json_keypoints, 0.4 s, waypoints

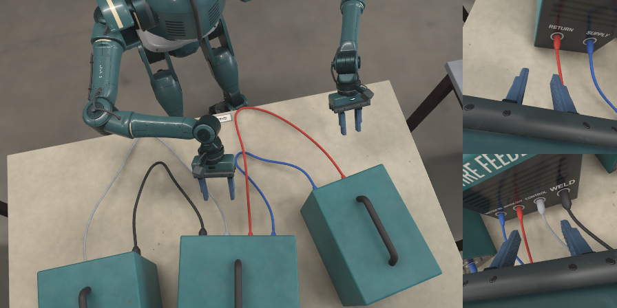R 640 -163 206, 62 -17 -77, -45 -88 -17, 66. L 620 293 170, 66 -13 -74, -20 -98 -1, 36. Base. Camera 938 -249 1323, -33 14 -93, 44 90 -2
{"right": {"points": [566.0, -142.7, 298.1, 659.6, -125.5, 213.5, 621.2, -200.5, 198.9]}, "left": {"points": [540.5, 309.0, 259.0, 613.9, 265.8, 169.9, 625.2, 320.8, 170.2]}, "base": [0.0, 0.0, 0.000]}

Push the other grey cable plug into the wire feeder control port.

{"right": {"points": [559.0, -139.6, 306.7, 657.7, -111.8, 223.4, 607.6, -208.7, 205.1]}, "left": {"points": [540.5, 309.4, 258.9, 613.7, 265.7, 170.0, 625.2, 320.7, 170.2]}}
